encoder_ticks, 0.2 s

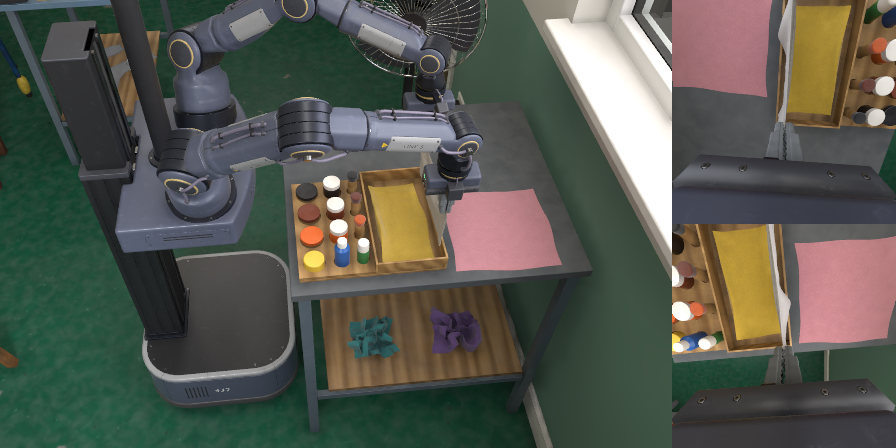R joints 16 48 21 64 -32 72 -81, 598 -275 180, 0 8 -100, 100 -1 0, 2. L joints -32 66 -15 49 0 73 -66, 596 -56 181, 0 -8 -100, -100 1 0, 2. Torso joints 552. Base. Camera 274 -1202 1238, 6 65 -76, 99 -10 -1
2230,2589,2282,2776,1684,2871,1127,2,1687,2799,1874,2601,2050,2875,1300,2,552,0,0,2048

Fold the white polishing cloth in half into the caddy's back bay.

2234,2586,2280,2795,1682,2857,1131,4,1685,2796,1874,2624,2049,2857,1301,4,552,0,0,2048
